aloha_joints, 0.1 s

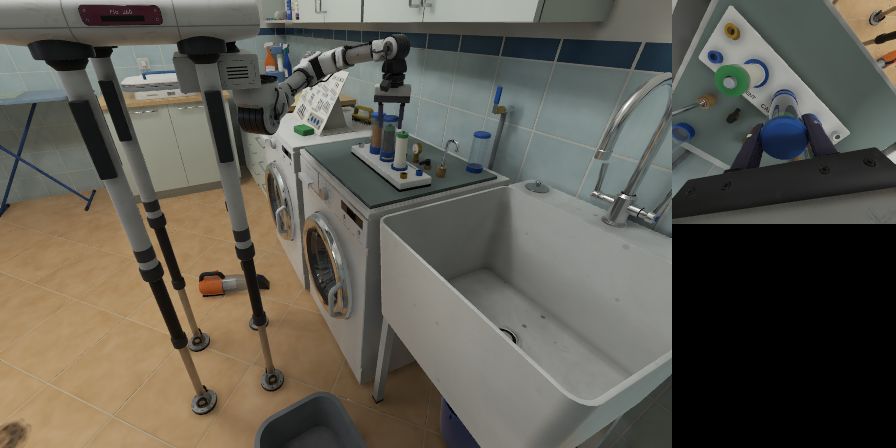R joints -47 104 72 114 -110 -100 52, 647 -94 1016, 1 0 -100, -83 55 -1, 52. Torso joints 583. Base. Camera 78 -1023 1307, 31 78 -53, 93 -38 -1
[-0.814, 1.817, 1.250, 1.990, -1.922, -1.752, 0.912, 0.47, 0.583, 0.000, 0.000, 0.000]

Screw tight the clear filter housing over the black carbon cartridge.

[-0.810, 1.808, 1.252, 1.979, -1.927, -1.763, 1.379, 0.39, 0.584, 0.000, 0.000, 0.000]
